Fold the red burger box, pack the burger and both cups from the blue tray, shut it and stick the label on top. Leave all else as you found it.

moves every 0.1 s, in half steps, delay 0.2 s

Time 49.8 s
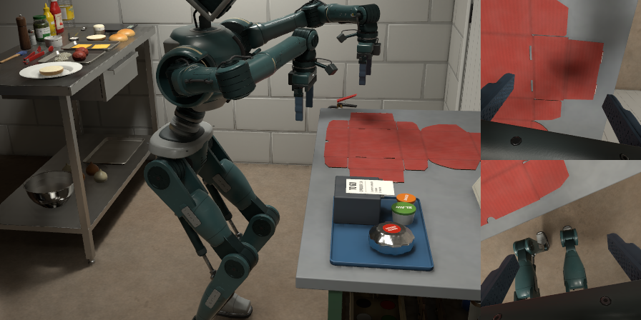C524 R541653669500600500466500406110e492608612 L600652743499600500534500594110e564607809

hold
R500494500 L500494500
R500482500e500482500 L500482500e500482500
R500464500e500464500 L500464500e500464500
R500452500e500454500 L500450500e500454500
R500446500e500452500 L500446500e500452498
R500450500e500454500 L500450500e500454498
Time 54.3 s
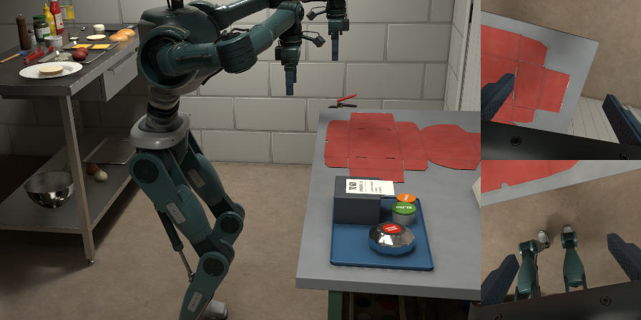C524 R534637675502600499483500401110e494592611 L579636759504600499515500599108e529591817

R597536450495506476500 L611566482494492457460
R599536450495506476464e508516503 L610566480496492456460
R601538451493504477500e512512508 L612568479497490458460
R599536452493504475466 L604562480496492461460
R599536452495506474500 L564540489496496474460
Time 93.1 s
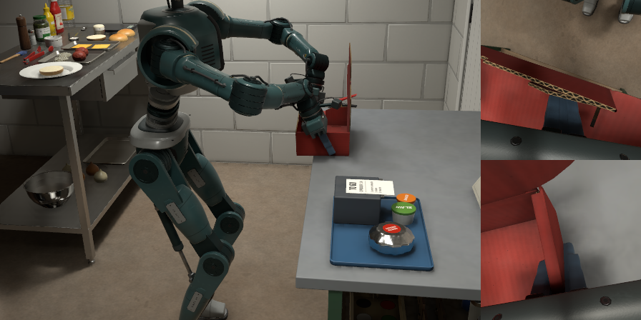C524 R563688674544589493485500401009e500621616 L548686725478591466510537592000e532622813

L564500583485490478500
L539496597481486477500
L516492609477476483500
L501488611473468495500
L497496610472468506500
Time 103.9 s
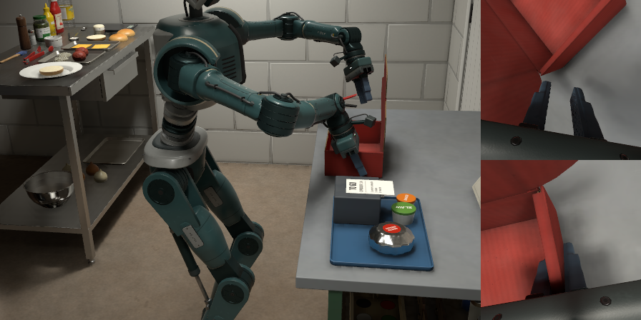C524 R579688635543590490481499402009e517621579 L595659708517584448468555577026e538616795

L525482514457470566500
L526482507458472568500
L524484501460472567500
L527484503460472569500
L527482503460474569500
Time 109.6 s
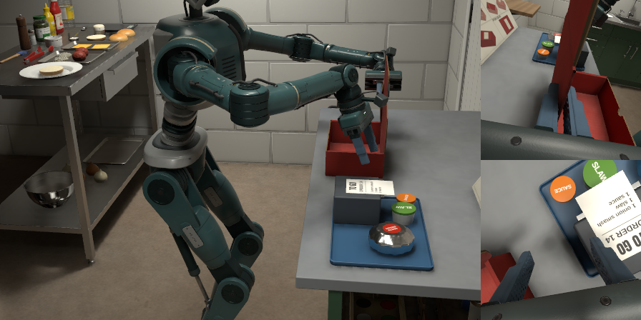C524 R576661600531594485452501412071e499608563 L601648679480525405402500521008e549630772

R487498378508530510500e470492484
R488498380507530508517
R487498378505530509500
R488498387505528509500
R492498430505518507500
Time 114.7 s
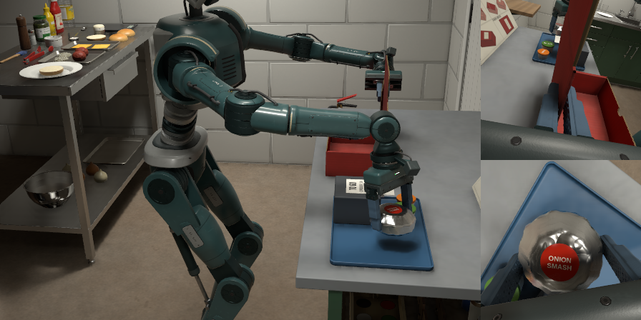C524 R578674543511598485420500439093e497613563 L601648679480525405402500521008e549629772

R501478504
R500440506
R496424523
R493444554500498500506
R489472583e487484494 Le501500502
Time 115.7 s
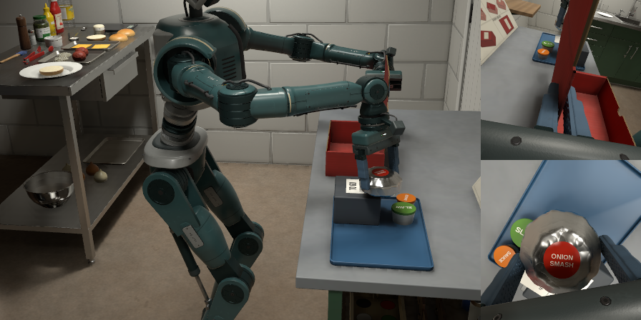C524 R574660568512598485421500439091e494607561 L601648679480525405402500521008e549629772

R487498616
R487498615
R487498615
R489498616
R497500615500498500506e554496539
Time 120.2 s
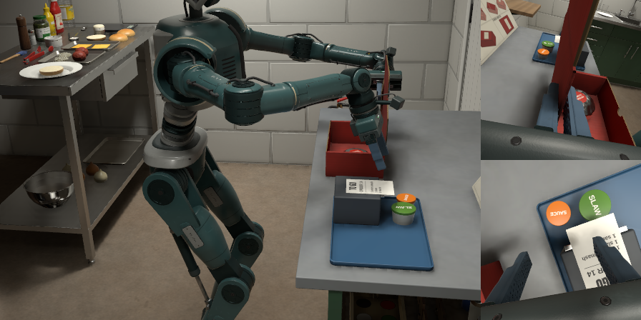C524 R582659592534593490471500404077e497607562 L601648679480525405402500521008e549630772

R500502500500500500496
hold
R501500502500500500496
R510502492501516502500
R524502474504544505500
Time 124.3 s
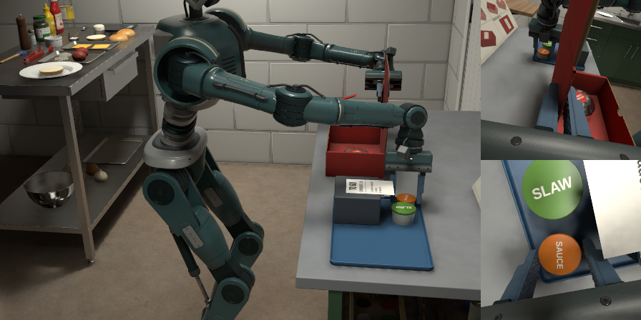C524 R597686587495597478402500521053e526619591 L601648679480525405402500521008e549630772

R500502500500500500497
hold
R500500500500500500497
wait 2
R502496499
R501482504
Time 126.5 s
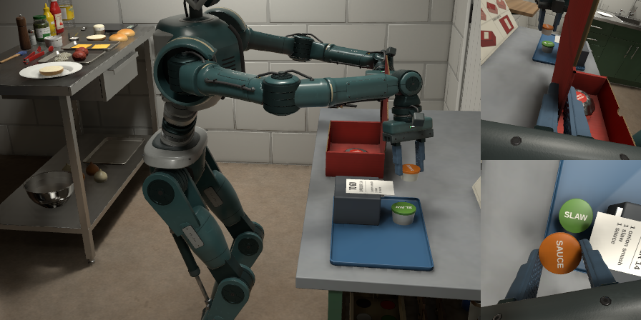C524 R595662582507597479405500467047e519608580 L601648679480525405402500521008e549630772

R419496572500464500500
R414498578500466500500
R414498578501468502500
R415498578501468502500e471496481
R420500581501468502500e483494489
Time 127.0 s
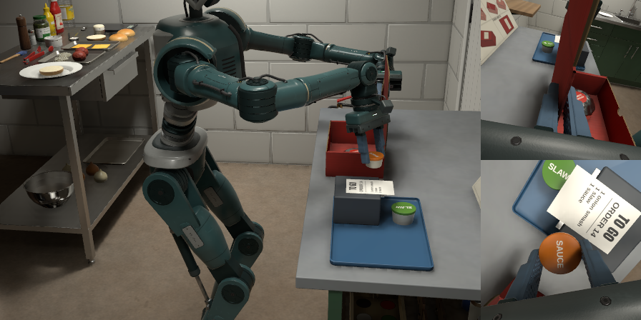C524 R575660599515597482423501436047e505607567 L601648679480525405402500521008e549630772

R438500584501468502500e500492500
R459502589501468502500
R493502593501466502500
R522500596501466502500
R544502601501466502500
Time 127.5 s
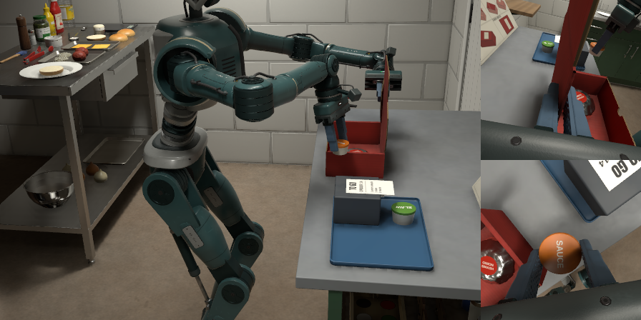C524 R559660620519597488446500416047e503606566 L601648679480525405402500521008e549630772

R552502602500468500500
R554502601500466500500
R556502600502466499500
R557502602502466499500
R556502600502466499500
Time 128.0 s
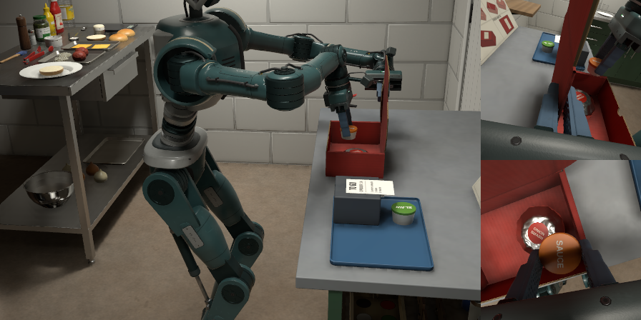C524 R571660647521598494474499403047e521606582 L601648679480525405402500521008e549629772

R555504599502468499500
R550510590499470498500
R542526574499476498500
R531544552502482499500
R517564528502490499500
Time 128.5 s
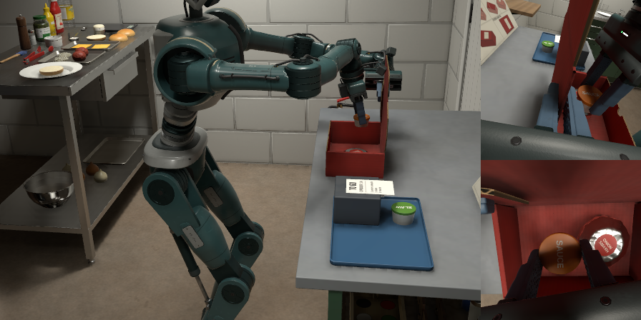C524 R584662672522598500503500400047e534607605 L601648679480525405402500521008e549629772

R508576510
R503578501
R502572499
R500556500
R500538500
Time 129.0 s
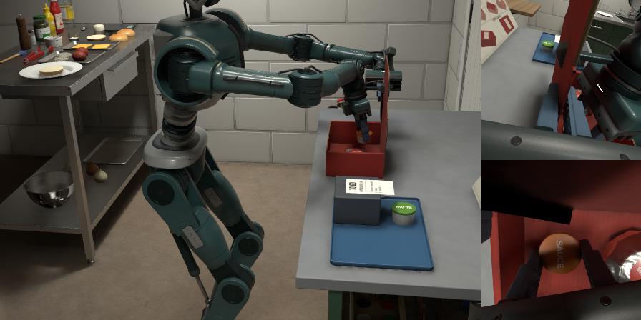C524 R587679678522598502509500400047e536616613 L601648679480525405402500521008e549629772

R501520497
hold
hold
hold
R500498500500500500511
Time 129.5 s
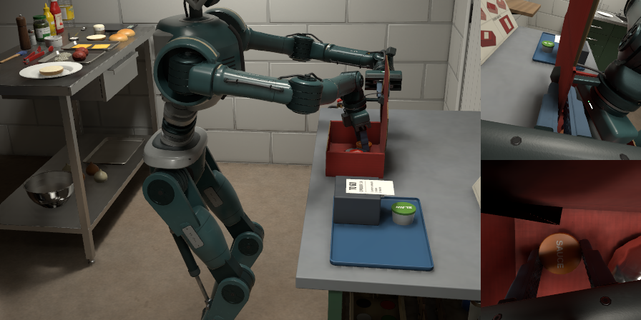C524 R587686678522597502509500400047e535620614 L601648679480525405402500521008e549629772

R501492502
R501458502
R500422500
R499400496
R494402490
R480426460500506500500
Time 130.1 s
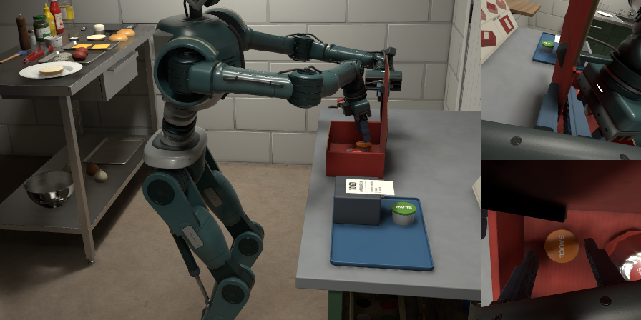C524 R587675678523597502509500400058e536616613 L601648679480525405402500521008e549629772

R464456428501510502504
R450480406501514502500
R442492394499516503500
R440496390499516503500
R440496390499516503503
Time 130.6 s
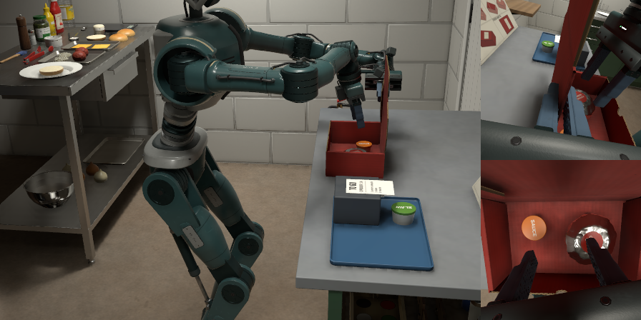C524 R579661662522597501502501400062e531607598 L601648679480525405402500521008e549629772

R440498390499516503500
R442498389501516502500
R447498390501516502500
R453498390499516503504
R477500391499516503500
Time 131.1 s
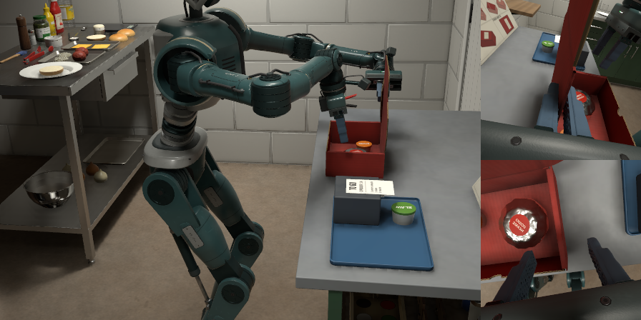C524 R563659633521598498487501401065e513607573 L601648679480525405402500521008e549630772

R505500391499516503500
R536502389499516503500e460496479
R558504390499516503504e481494490
R569504390501516502500
R571504391500516500500
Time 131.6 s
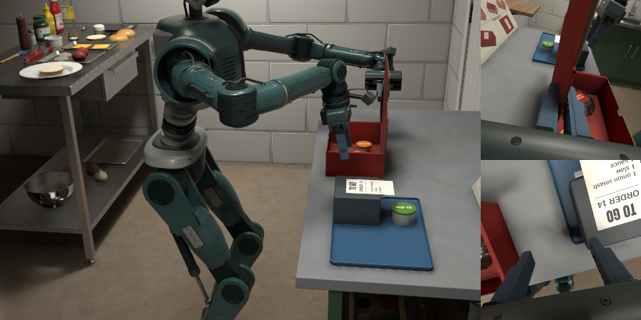C524 R564659604519598495473500404072e494607561 L601648679480525405402500521008e549629772

R573502390500516500500
R570504398498516501500
R544504438498510501500
R517502478
hold
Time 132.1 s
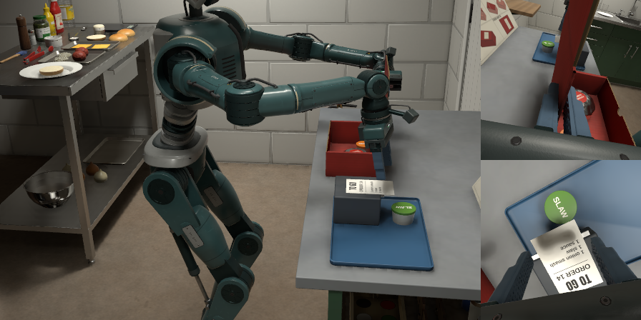C524 R581660576517598493460500408073e498607563 L601648679480525405402500521008e549629772

hold
hold
hold
R521532492
R539566485
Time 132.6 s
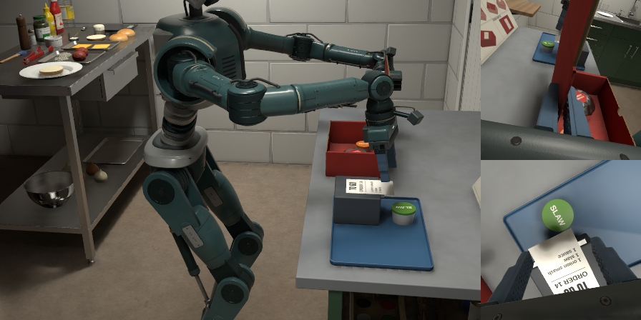C524 R582660575517598492459500409073e499607563 L601648679480525405402500521008e549629772

R540582482
R531576486
R522570489
R515564494
R511550496
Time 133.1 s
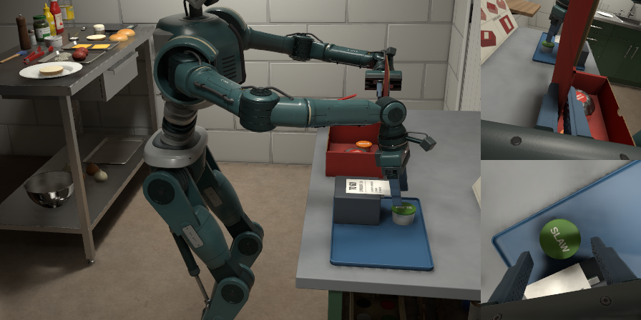C524 R590676572517598492459500409073e506613568 L601648679480525405402500521008e549629772

R507536497
R504520499
hold
hold
R500500500500500500497
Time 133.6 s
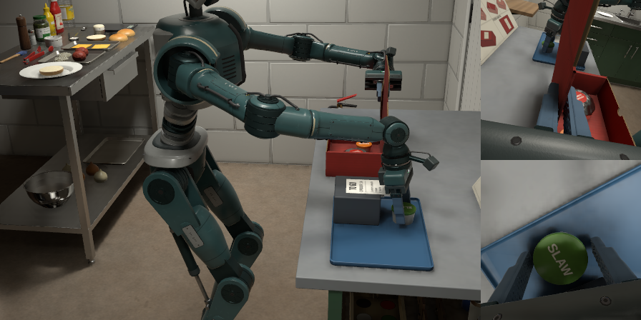C524 R592686571517598492460500409073e509618571 L601648679480525405402500521008e549629772

hold
R500500500500500500497
hold
R500500500500500500497
hold
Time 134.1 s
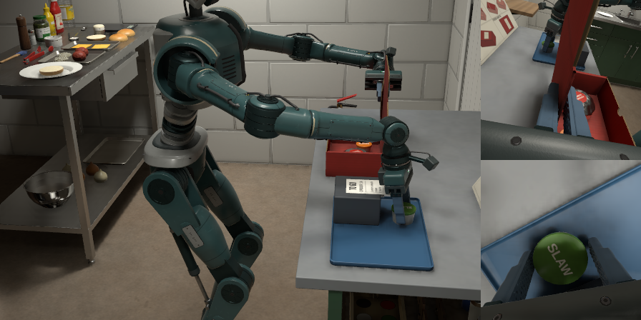C524 R592686571517598492460500409067e509618571 L601648679480525405402500521008e549629772

R500500500500500500497
hold
R502500499500500500497
hold
R501500502500500500497
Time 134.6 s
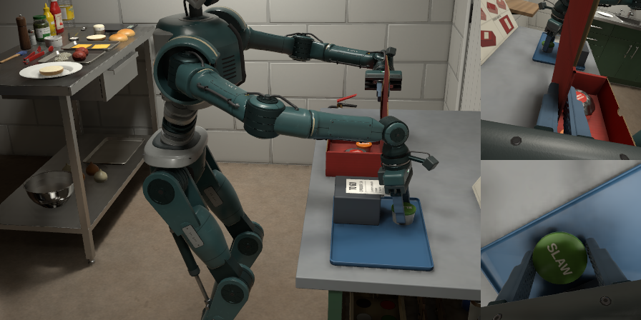C524 R592686571517598492460500409058e509618571 L601648679480525405402500521008e549629772

hold
R502500499
R506490498
R510480498
R516470498
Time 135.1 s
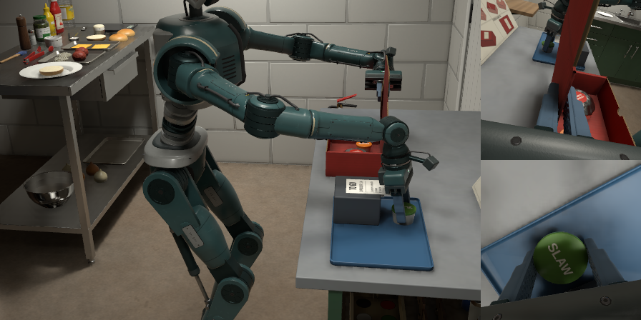C524 R592686571517598492459500409057e509618571 L601648679480525405402500521008e549629772

R520462496
R516448498
R510442498
R504462499
R502488499
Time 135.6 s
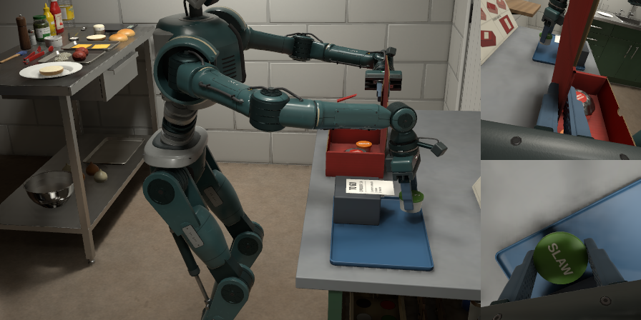C524 R596676570518598492460500409057e511615573 L601648679480525405402500521008e549629772

R500500500
hold
R500494500
R500462504
R494430513
R480436542500498500500
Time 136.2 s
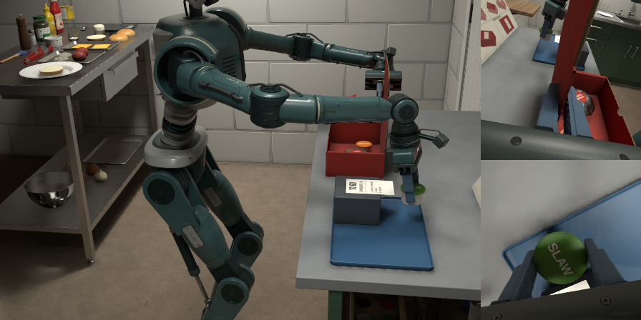C524 R596672570517598492459500409057e512613573 L601648679480525405402500521008e549629772

R464464572500496500500
R454488593500494500500e475488480 Le501500502
R451494601500492500500
R446498605501492502500
R448498604501494502500
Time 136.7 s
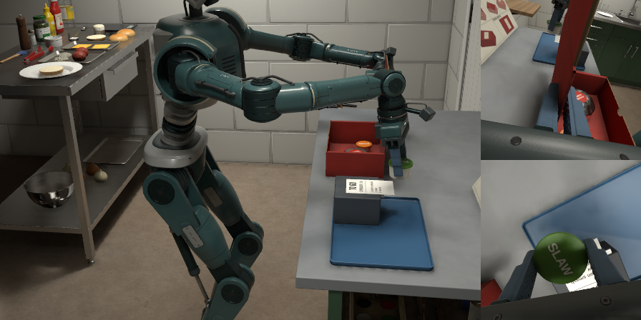C524 R590660584518598492462500408057e507607568 L601648679480525405402500521008e549629772

R453500606503494501500
R461500610503492501500
R471500614500492500500
R482500614500492500500
R491502615501494502500
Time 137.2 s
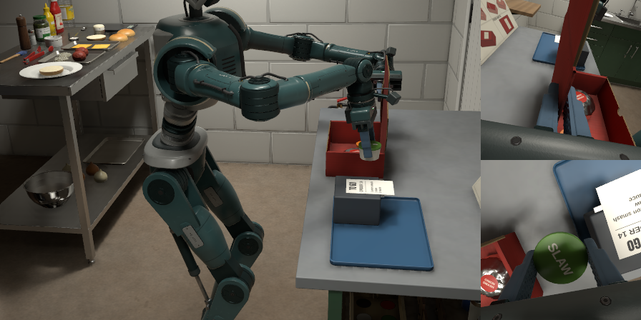C524 R577660611518598494468500405057e507607569 L601648679480525405402500521008e549629772

R498502617501494502500e561492562
R501502618500492500500
R500500616502492499500
R497502615503492501500
R500502616500494500500
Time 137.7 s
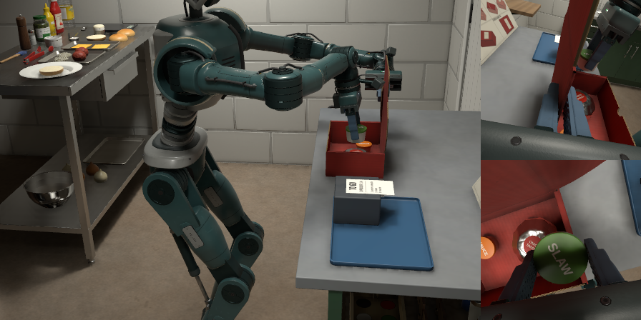C524 R574660642519598495474500403057e522606583 L601648679480525405402500521008e549629772

R500506611500494500500
R500510605500494500500
R498526584502494499500
R499542563
R500562534500498500500
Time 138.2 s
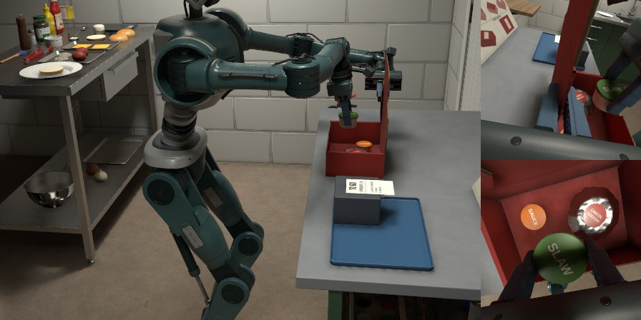C524 R574661672518598496480500402057e534606605 L601648679480525405402500521008e549629772

R501576514
R501578502
R500572500
R500556500
R500540500
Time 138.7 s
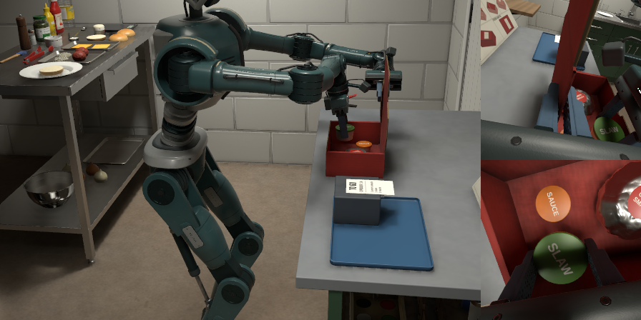C524 R574677681518598496481499402057e536615613 L601648679480525405402500521008e549629772

R502518499
R500506500
hold
hold
R502500499500500500511 L500506500
R502492499
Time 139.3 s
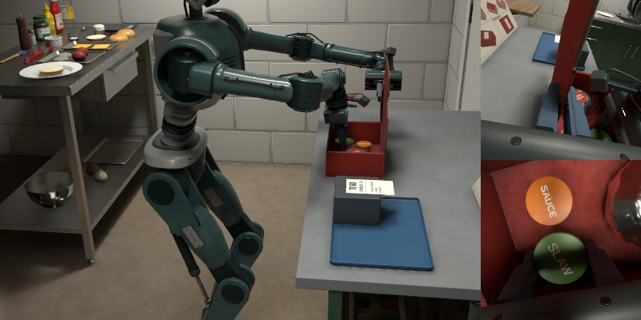C524 R573686681519598496482500402057e536619614 L601648679480525405402500521008e549629772

R500460500 L500504500
R500426500500500500460
R500406496502500499460
R499404487504498500460
R501420452511498500460
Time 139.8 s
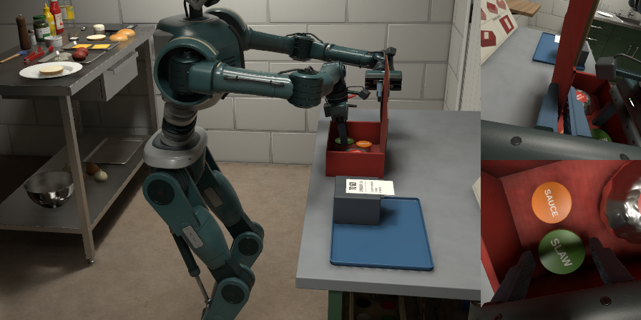C524 R574678681519598496482500402065e536615613 L601648679480525405402500521008e549629772

R502444411518496497460
R503464381526496496463
R502474366531494497500
R500478363531494497500
R502476362531494497500
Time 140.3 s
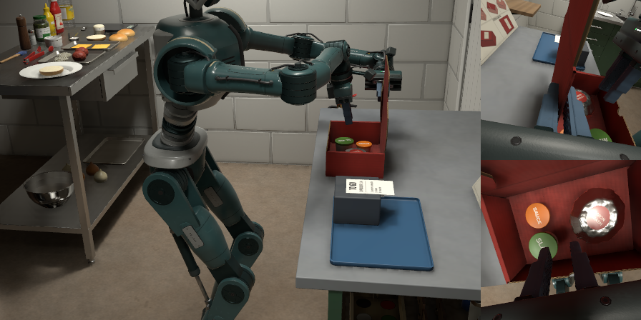C524 R574660664521597510484513402020e528608592 L601648679480525405402500521008e549629772

R509476363533494498500
R518474369539494500500
R532470378546494503500
R547468389552494506500
R565474419548494507500
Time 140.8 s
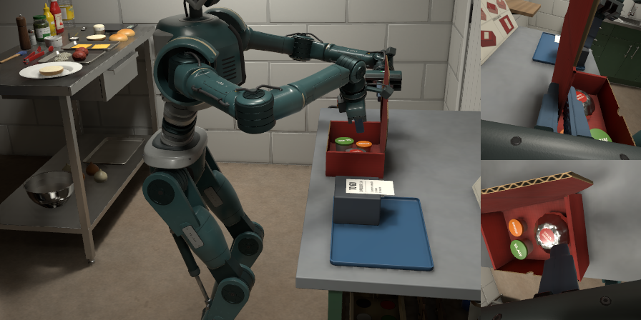C524 R576653628521589541490544411000e502614565 L601648679480525405402500521008e549629772

R575484456542496507500
R573494500530498506500
R561500534519500504500
R536502555
R507504557502500499500
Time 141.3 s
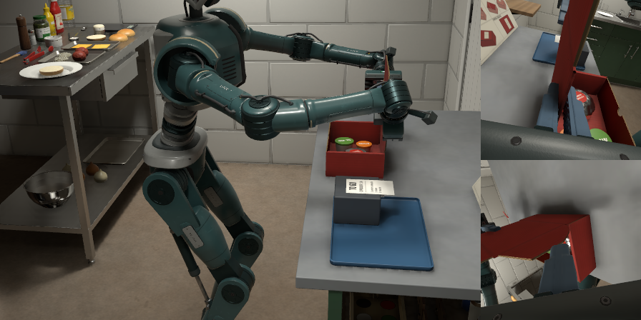C524 R592647611515567573489575434000e509618571 L601648679480525405402500521008e549629772

R478504538500500496500e475506480
R457502517503500490500e454506460
R447500512504500488500
R447502523505498485500
R455500539505498481500
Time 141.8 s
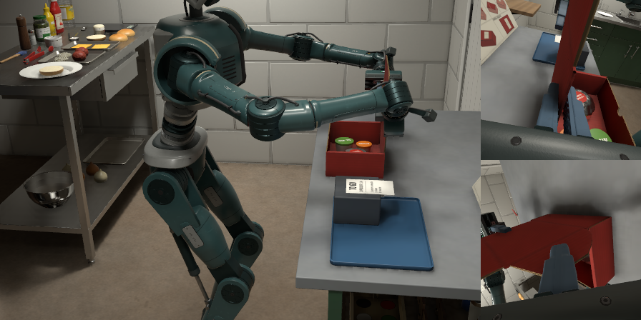C524 R592648621517563576491578438000e508620571 L601648679480525405402500521008e549629772

R465502548505498481500
R478502554505498485500
R488502552503498490500
R487506539502498493500 L494506502501496491500
R480512521 L484506504498496477500
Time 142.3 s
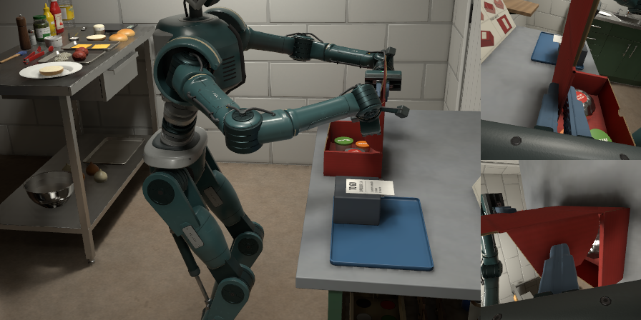C524 R582648631526556579504581441000e496624564 L600648679479525406402501522008e549629772

R471520509 L474510506494496464500
R468528506 L468514506494496457500
R468536506 L464518506492498452500
R468540506 L462524506492498445500
R472544506 L464528506492498445500
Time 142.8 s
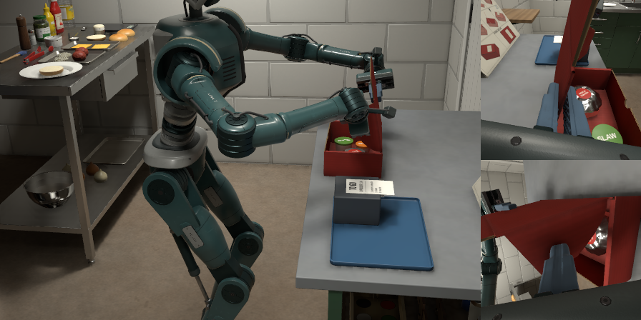C524 R576651636527554579507581442000e492626562 L595649680485525404405524521008e545632779

R476544505 L467530504491498448500
R486532503 L477524502495498465500
R496516501 L492514501499498486500
hold
hold
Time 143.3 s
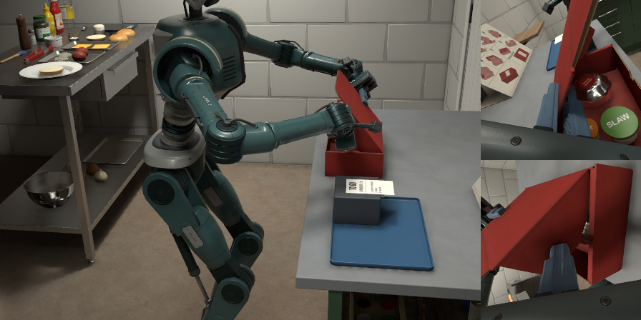C524 R568660637527554580507581442000e486628560 L586654682497521402424563516008e535639789

R503466473485502499500
R501426448470506499500e494440485
R505396457456510498500e509428490
R508392486452514499500e533432502
R515394527452514497500
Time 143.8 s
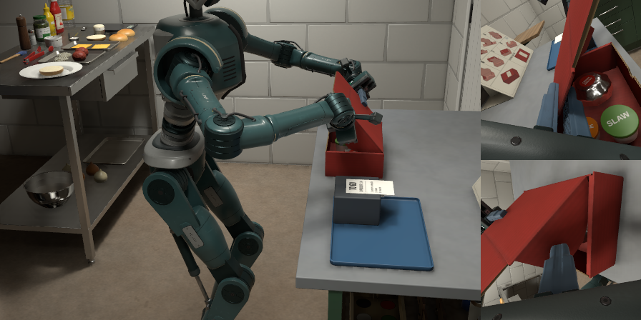C524 R568653632529562573506575434000e485622559 L586654682497521402425564516008e535639789

R517406560454514498500
R516426592460514501500
R514450613466512500500
R512480624475508501500
R510506625484506502500
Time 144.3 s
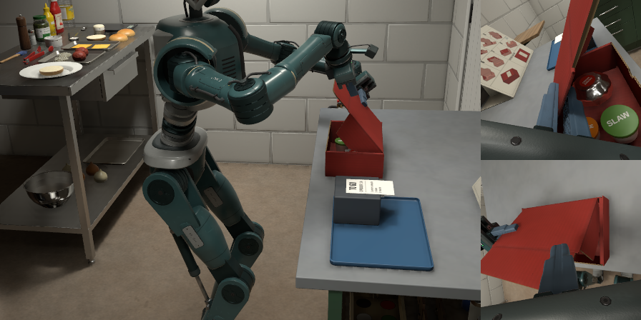C524 R571628641536585538497541409000e504605567 L586654682497521402425564516008e535639789

R508524626488506502500
R504530616490504502500
R485530577494502500500
R463532532e508500514 L502506499500500500500
R456540508 L499508498499500496500
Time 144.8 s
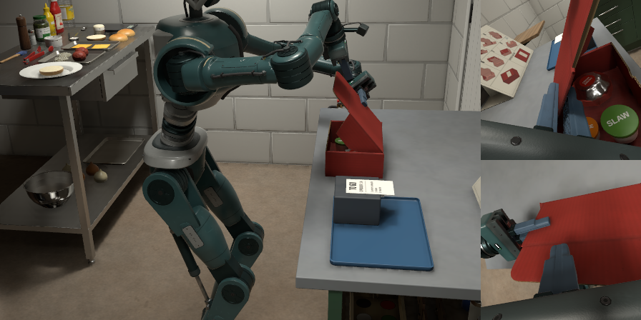C524 R574629674537591520491525404000e528596594 L586654682497521402425564516008e535639789

R459550505 L497510499500498494500
R466564507 L496510500498498490500
R475572503 L498508501496498489500
R486574501 L496508501496498489500
R496570500 L494510502497498486500
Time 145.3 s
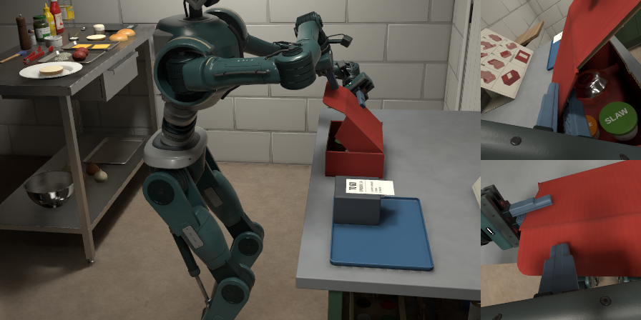C524 R564639679538590519491524403000e529599595 L585655682498521402430569516008e534640789

R504562499 L494512500496498484500
R509556496 L492512501497500486500
R516552496 L491512499497500486500
R519548495 L489512500495500487500
R514544497 L489514500494502485500
